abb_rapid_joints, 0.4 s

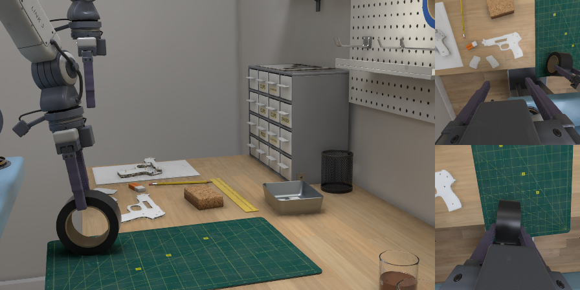R joints -50 8 138 -14 31 71, 491 16 107, 14 -3 -99, -17 -99 1, 48. L joints 16 -13 123 0 70 -16, 518 254 266, 0 0 -100, 0 -100 0, 80. Torso joints 598. Camera 505 -1028 409, 23 95 -20, 97 -23 -2
T_ROB_R: MoveAbsJ [-49.6,7.7,137.9,-13.9,31.3,71.1], vmax, fine, tool0;
T_ROB_R: g_MoveTo 47.9;
T_ROB_L: MoveAbsJ [16.1,-12.8,122.9,0.0,69.9,-16.1], vmax, fine, tool0;
T_ROB_L: g_MoveTo 80.0;
Set_torso [597.6];

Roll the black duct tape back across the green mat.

T_ROB_R: MoveAbsJ [-41.7,12.0,132.0,-0.5,36.3,41.2], vmax, fine, tool0;
T_ROB_R: g_MoveTo 46.0;
